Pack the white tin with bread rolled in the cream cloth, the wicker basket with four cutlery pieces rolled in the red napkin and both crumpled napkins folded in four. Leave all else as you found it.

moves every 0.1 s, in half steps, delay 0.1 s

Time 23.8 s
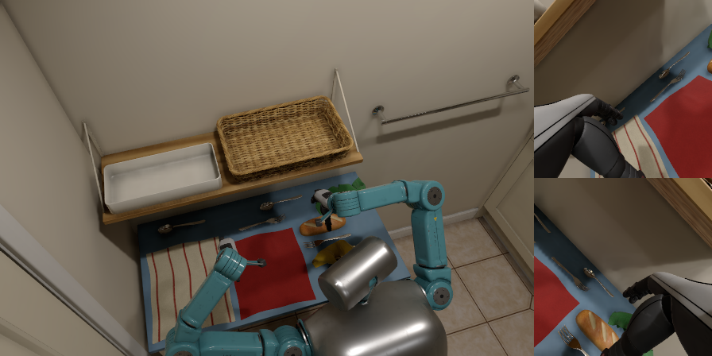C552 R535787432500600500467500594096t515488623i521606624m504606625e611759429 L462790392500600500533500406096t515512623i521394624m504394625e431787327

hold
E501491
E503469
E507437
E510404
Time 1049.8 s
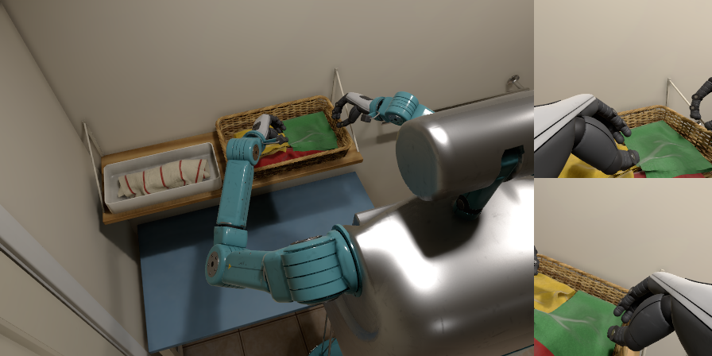C552 R544719474452587509474476594014t515533624i521561625m504562625e636704413 L504716456561572533526521406021t515471624i521435625m504435625e471712350

R483510524508502494500t500501500i499500500m500499500
R482512526508502494500t501506498i500496499m500498499
R480514525509502492500t499497501i500500501m500499501
R480516527511504491500t500500501i501500500m500500501
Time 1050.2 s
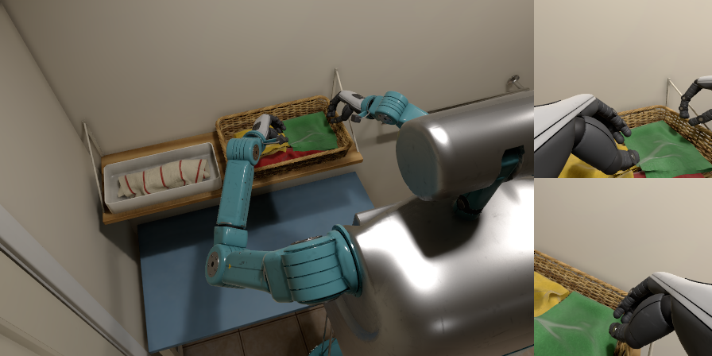C552 R541721478455588514474473593006t516538623i521557624m504560624e630704414 L504716456561572533526521406021t515471624i521435625m504435625e471712350

R480518527513504491500t501511497i500493498m500496499
R481522528513504491500t500502501i500496500m500496500
R482524526514506489500t499501501i500498501m500496500
R483524524511506491500t499499502i500499501m500496501
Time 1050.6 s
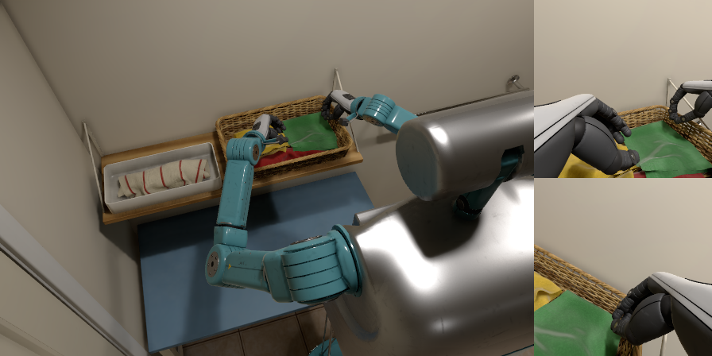C552 R537725485462590523475466591000t516541623i521554625m504557625e623703414 L504716456561572533526521406021t515471624i521435625m504435625e471712350

R488522519508504494500t500503500i500496500m500495500
R492520514506502495500m500497500
R495518509t501512496i499493497m500497498
R498516506502500501500t503524489i498485493m501493496
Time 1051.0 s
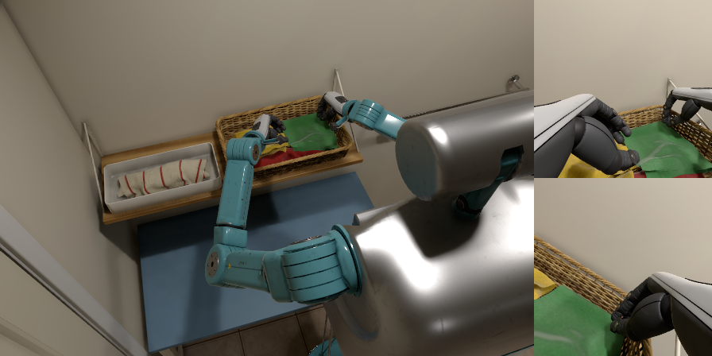C552 R535730489467590528475463589000t515541624i521552625m504552625e619703414 L504716456561572533526521406021t515471624i521435625m504435625e471712350

R499516504t502518493i499489495m500495497
R499514504t502507497i501494498m500499500
R499510504t501501500i502498500m500501501
R499510502t501500500i500499500
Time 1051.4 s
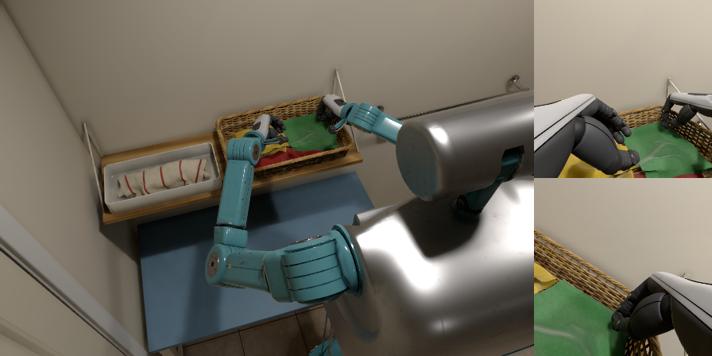C552 R535733490467590529475462589000t514544623i521552625m504551624e618703413 L504716456561572533526521406021t515471624i521435625m504435625e471712350

R499510502t501501499
R499510502i500498499
hold
hold
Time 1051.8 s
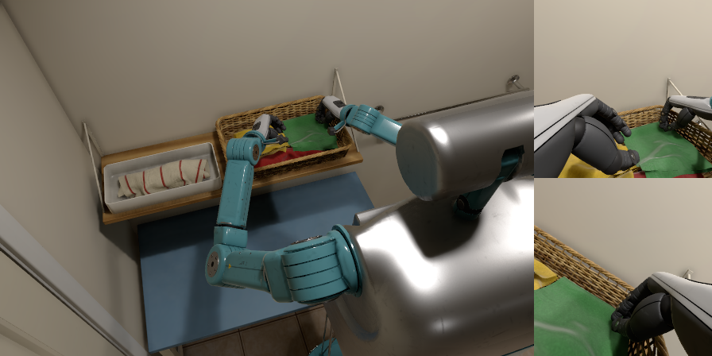C552 R535735490467590529475462589000t515543623i521552625m504551625e617704413 L504716456561572533526521406021t515471624i521435625m504435625e471712350

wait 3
R500502500
R500506500
R500508500
R500510500t502516495i499490496m500496498
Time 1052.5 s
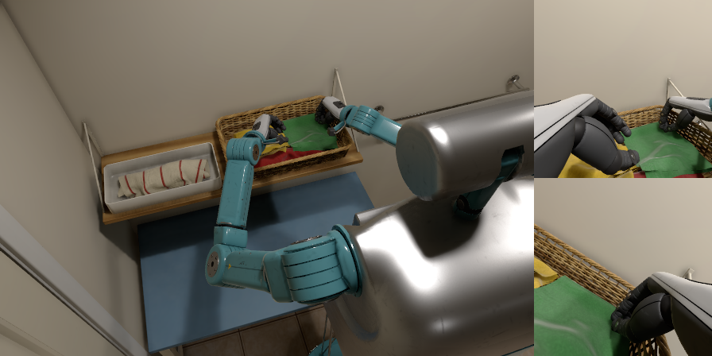C552 R535735490467590529475462589000t515543623i522552625m504551625e617704412 L504716456561572533526521406021t515471624i521435625m504435625e471712350

R500508500t504528486i498481490m500491495
R500506500t505535481i497476487m501489494
Rt506532481m501490494
R501502498
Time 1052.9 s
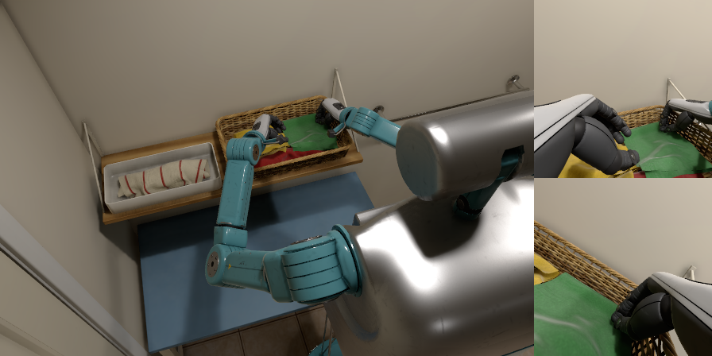C552 R535737490467590529475462589000t514548622i521551625m506551625e617704412 L504716456561572533526521406021t515471624i521435625m504435625e471712350

R501502498
R500502500
R500502500
R500502500t507529483
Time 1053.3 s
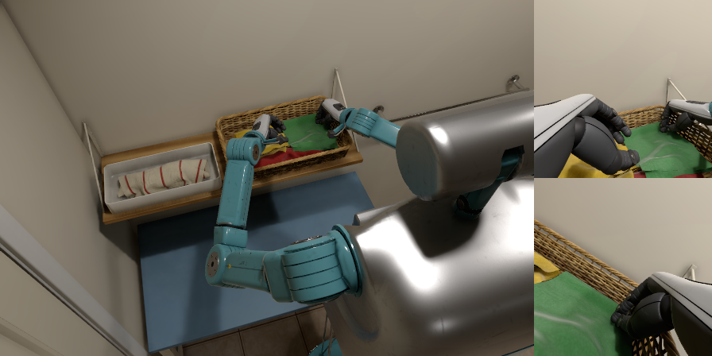C552 R535737490467590529475462589000t512549622i521550625m502550624e617705412 L504716456561572533526521406021t515471624i521435625m504435625e471712350

R499504502
R498504506
R498502506
R498504508 L500500500
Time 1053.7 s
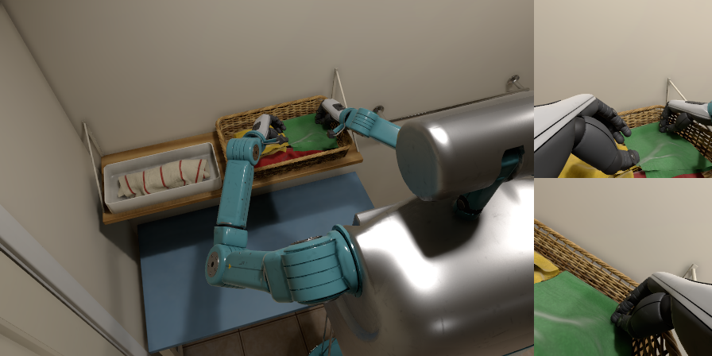C552 R535738491467590529475462589000t512550622i521550625m502550624e616704412 L504716456561572533526521406021t515471624i521435625m504435625e471712350

R498502508
R498502508
R498502508
R498502508
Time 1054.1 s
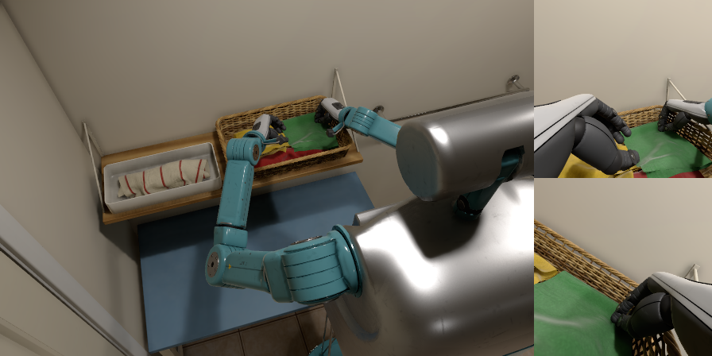C552 R534738492467590529475462589000t512550622i521550625m502550624e615703413 L504716456561572533526521406021t515471624i521435625m504435625e471712350

R498502508
R500502508
R500502506
R499502504
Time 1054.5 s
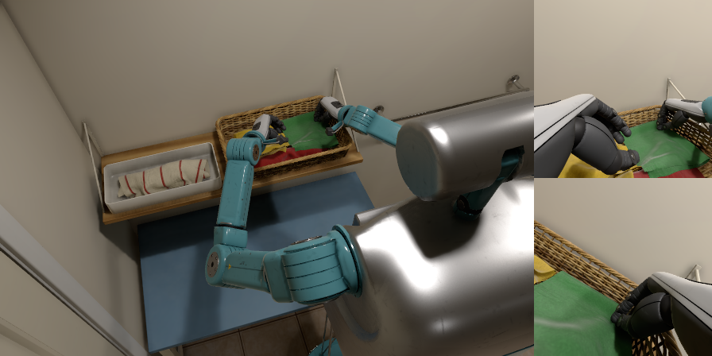C552 R534738493467590529475462589000t512550622i521550625m502550624e614702413 L504716456561572533526521406021t515471624i521435625m504435625e471712350

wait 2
R500500500t507527484i498479489m502491495
Rt507526486i498480490m502492496
R501502502t507528483i498478488m503491495
Rt507529483i498477488m503490495
Rt507529482i498477487
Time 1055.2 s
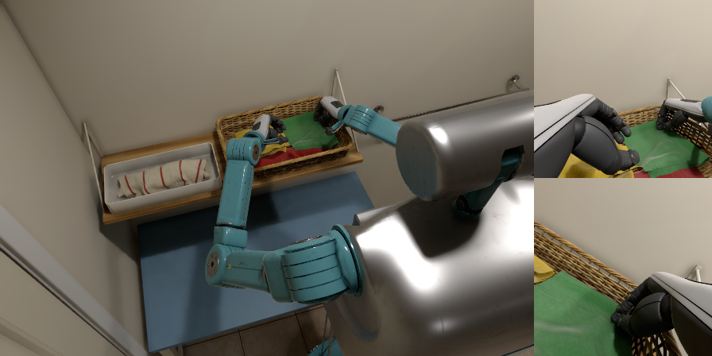C552 R534738494467590529475462589000t513550622i521551625m504550624e614702413 L504716456561572533526521406021t515471624i521435625m504435625e471712350

hold
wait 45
Rt505522488i498483491m500492495
R500500500t503504497i499495497m500499498
Rt502490502i500504500m500504501
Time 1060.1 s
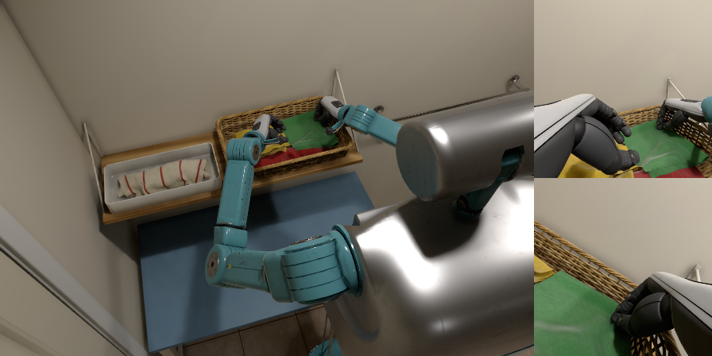C552 R534738494467590529475462589000t513550622i521550625m503551624e614702413 L504716456561572533526521406021t515471624i521435625m504435625e471712350

R500500500t502489502i500505500m501505501
Rt502490503m500505502
Rt501493502m500504501
R500500500t501494501m500502500
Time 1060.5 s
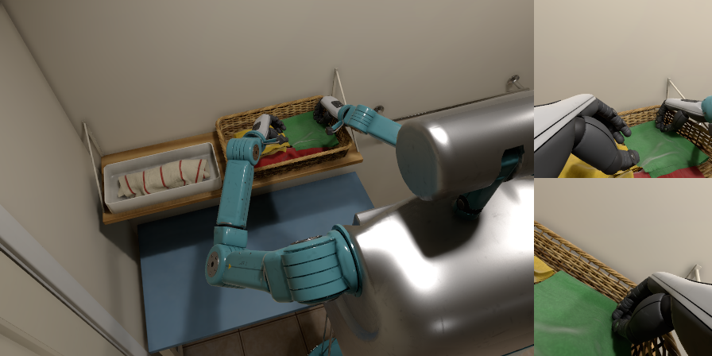C552 R534737494467590529475462589000t515541623i521556625m504556626e614702413 L504716456561572533526521406021t515471624i521435625m504435625e471712350

R500500500t500492501i500502500m500502499
R500498500t500492502m500501500
R500496500t500491501i500503500m500502500
R500494500t500491501m500502500
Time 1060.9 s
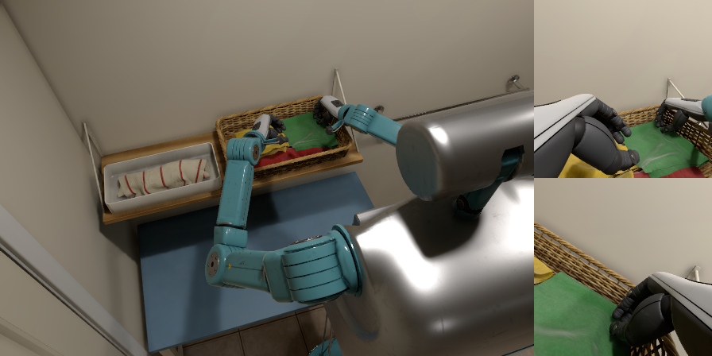C552 R534737494467590529475462589006t515536624i521557625m504558625e614702413 L504716456561572533526521406021t515471624i521435625m504435625e471712350

R501490498t500492501i500503501m500502500
R501482496t500492501i500503501m500503500
R501476496t500497500i500503500m500503500
R502470492i500505500m500505500
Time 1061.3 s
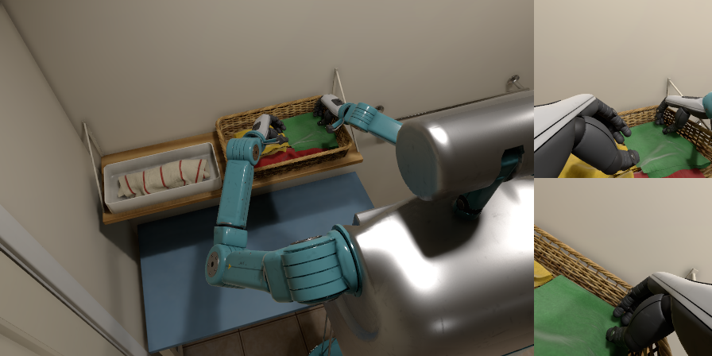C552 R534734493467590529475462589019t515527625i522561626m504561625e615702414 L504716456561572533526521406021t515471624i521435625m504435625e471712350

R503464488t500503499i500503500m500503500
R505460483t500498500i500506500m500506500
R508458479t500499500i500502500m500502500
R509458476t500494500i500507500m500507500
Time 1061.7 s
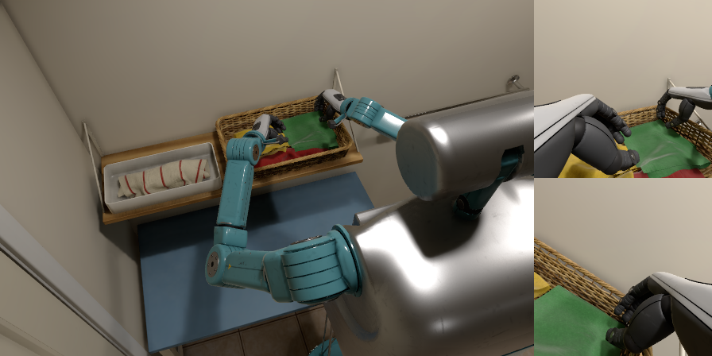C552 R535726490467590529475462589025t515527624i522567625m504567625e619702414 L504716456561572533526521406021t515471624i521435625m504435625e471712350

R510460474t500498500i500501500m500501500
R512464474t500494500i500506500m500506500
R512466472501498502500t500498500i500501500m500501500
R515466471503498505500t500493500i500507500m500506500e529502500
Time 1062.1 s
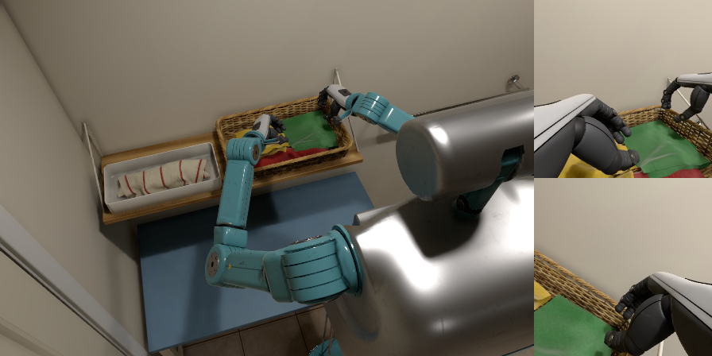C552 R537718485466590529475462589034t515522625i522571626m504572625e623703414 L504716456561572533526521406021t515471624i521435625m504435625e471712350

R517468470503498505500t500499500i500501500m500501500
R517470470503498505500t500494500i500506500m500506500
R515472469503498505500t500499500i499501500m500501500
R517474471502498507500t500493500i499506500m500506500
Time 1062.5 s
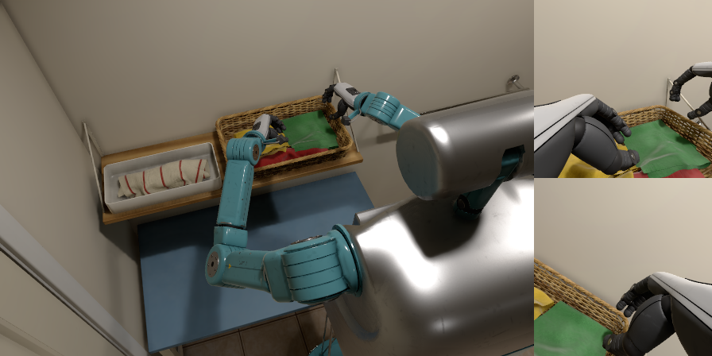C552 R541711478463588531476459588043t515518625i522576626m504576625e629704414 L504716456561572533526521406021t515471624i521435625m504435625e471712350

R516474473504498507500i500505500m500505500
R511486482
R504494493
hold
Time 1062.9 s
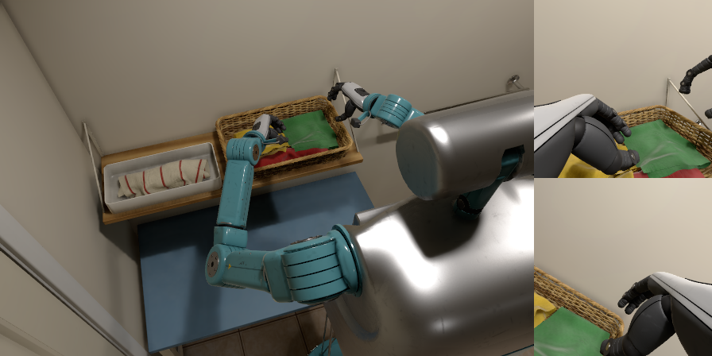C552 R543707474459585532476456587054t515512625i521581626m504581625e632705412 L504716456561572533526521406021t515471624i521435625m504435625e471712350

hold
hold
R501496496498500499500t500498500i500502500m500502500 L499490498501500502500t500503500i500498500m500498500
R504492495 L495482494
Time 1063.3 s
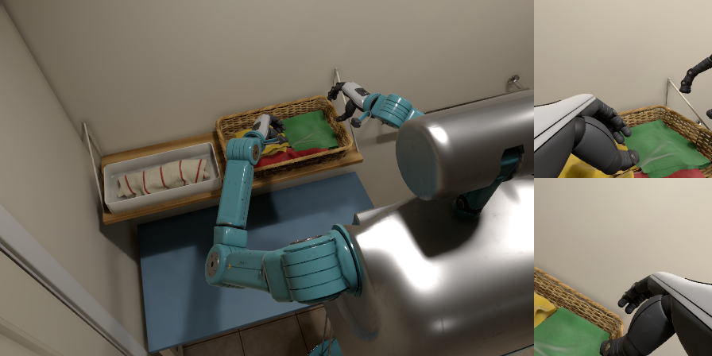C552 R543707474459586532476456587054t515512625i521581626m504582625e632705412 L504716456561572533526521406022t515471624i521435625m504434625e471712350

R506488493496498501500t500497500i500503500m500503500 L492476491501500504500t501505500i500496500m500496500
R509488492496498501500 L493476490503500505500t501502500i500498500m500498500
R513486491496498501500t500497500i500503500m500503500 L493474488503498505500t500505500i500495500m500495500
R515484490496500501500 L494474486500498506500t500502500i500498500m500498500
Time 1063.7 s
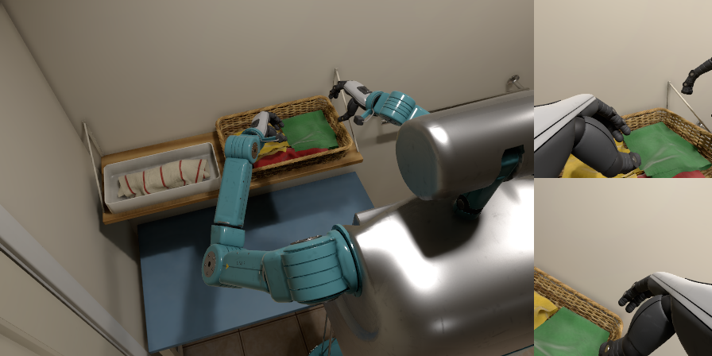C552 R545705472459586529475458588060t515509625i521585626m504585625e634704413 L502711454558574534526523406029t515475624i521431625m504431625e468711349

R518482489494500500500t500496500i500504500m500504500 L492470485500498506500t500507500i500493500m500493500
R519480485493498502500 L490468483500500506500t500502500i500498500m500498500
R526478483491498502500t500495500i500505500m501505500 L488468476498500506500t500507500i500494500m500494500
R533478480489498501500t500497500i500503500m501503500 L488466469496498505500t500502500i500499500m500499500
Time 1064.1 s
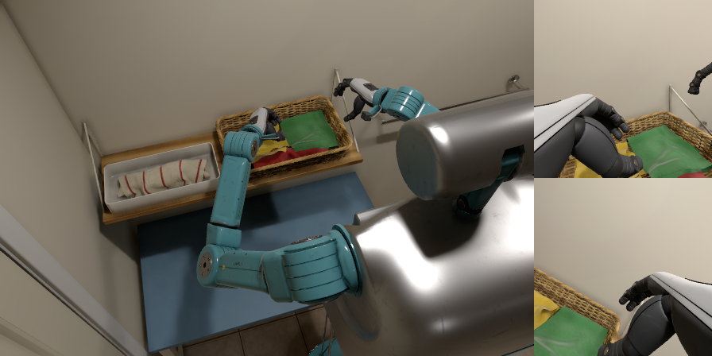C552 R548701469457587525475462589068t515505625i521589626m504589625e637703414 L500705451554576535525525406040t515480625i521426625m504425626e465709348

R544472477489498503500t500494500i500506500m500506500 L488464463496498505500t500507500i500494500m500494500
R554470472489498503500t500496500i500503500m500503500e548486501 L486462456496498507500t500502500i500498500m500498500
R561468468489498503500t500493500i500506500m500506500e554484499 L487462450494498507500t500506500i500493500m500494500
R563468468487498502500t500497500i500503500m500503500 L488464449494500507500t500501500i500498500m500498500
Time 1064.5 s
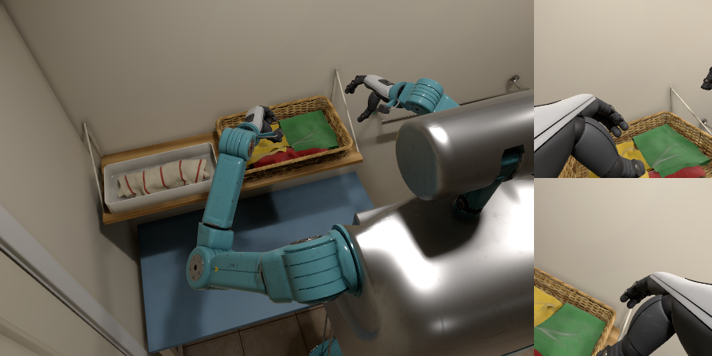C552 R558695464456588518475469592080t515499625i521594626m504594625e646700414 L497697442550580534526523406050t515486625i521421625m504421626e460705345

R561472468487498502500t500495500i500505500m500506500 L487466450494500507500t500506500i500494500m500494500
R557476469489498503500 L488470455494500507500t500502500i500499500m500498500
R550480471489498503500t500496500i500504500m500505500 L489474459494498505500t500507500i500494500m500494500
R545482474489498501500t500497499i500503499 L492478462495498503500t500502500i500498500m500498500
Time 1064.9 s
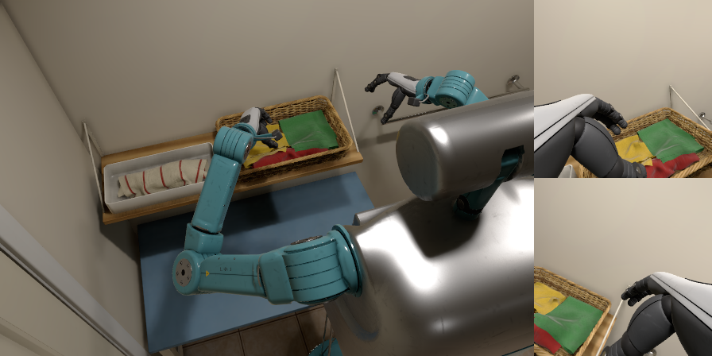C552 R571689456453588510474476594092t515493625i522601626m504600625e656698412 L494690432546583531526521406059t515490625i521416625m504416626e455700341

R543484475491500502500t500497499m500503500 L494480465495500503500t500507500i500493500m500493500
R538484476494500500500i500502500 L495482467494500505500t501503500i500497500m500497500
R534488477494498500500t501498500i500502500m500502500 L496484470495500503500t501508500i500493500m501493500
R533490480494498500500m500501500 L495486474495500503500t500503500i500497500m501497500
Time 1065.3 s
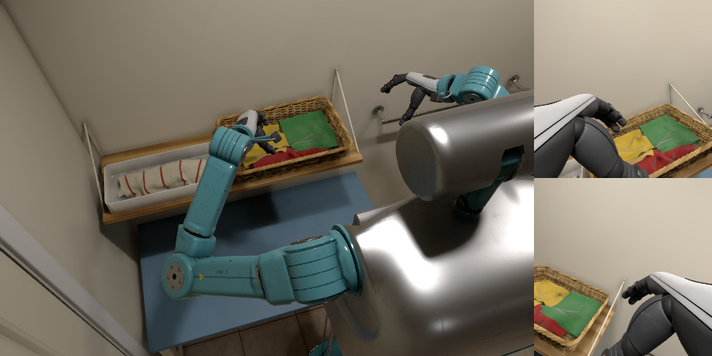C552 R579686451452588505474481595096t515490624i522604625m504604625e664696409 L493686425544585528526518405071t515496625i521410625m504410626e451697338

R530490482494500500500t500498500i499501500m500502500 L497488476495500503500t500507500i500493500m500493500
R526490481494500500500m500502500 L497490476495500503500t500503500i500497500m500496500
R524494482496500501500 L498492479496500501500t500508500i500493500m500492500
R521496483496500501500 L497492480496500501500t500510498i500493499m500490499
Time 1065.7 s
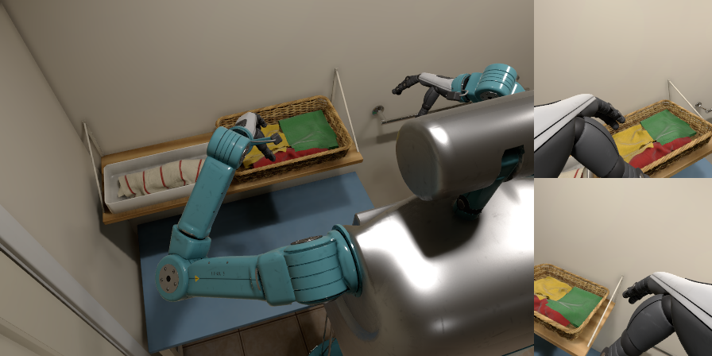C552 R585684446452588501473485595096t515488623i521605624m504606625e669694407 L492684419542587526526515405085t515503625i521403626m504403626e449694337

R514496489i500501500 L499496489i500492498
hold
Li500498500
hold
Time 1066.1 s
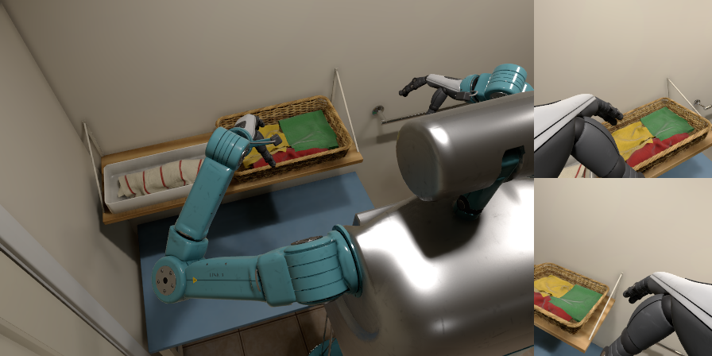C552 R588683444451587499474486595096t515488623i521605624m504606625e670693406 L492683417542587524526514404096t515512623i521394624m504394625e449694336

hold
hold
hold
hold
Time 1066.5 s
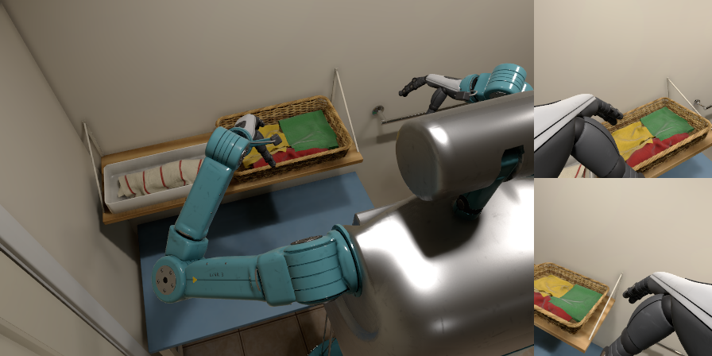C552 R588683444452587499474486595096t515488623i521605625m504606625e670693406 L492683417542587524526514404096t515512623i521394624m504394625e449694336

L500500500
hold
hold
hold
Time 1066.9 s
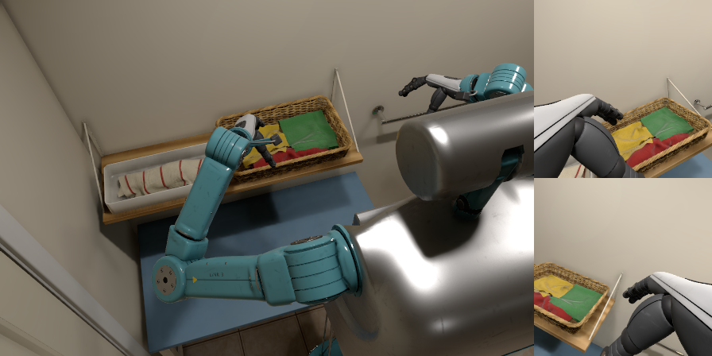C552 R588683445452587499474486595096t515488623i521605625m504606625e670693406 L492683417542587524526514404096t515512623i521395624m504394625e449694336

hold
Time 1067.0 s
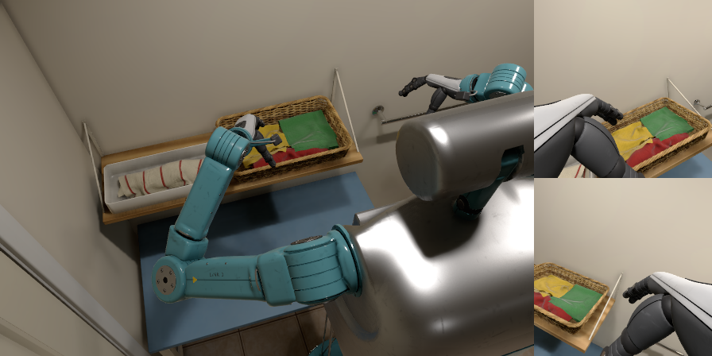C552 R588683445452587499474486595096t515488623i521605625m504606625e670693406 L492683417542587524526514404096t515512623i521395624m504394625e449694336

hold
hold
hold
hold
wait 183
done
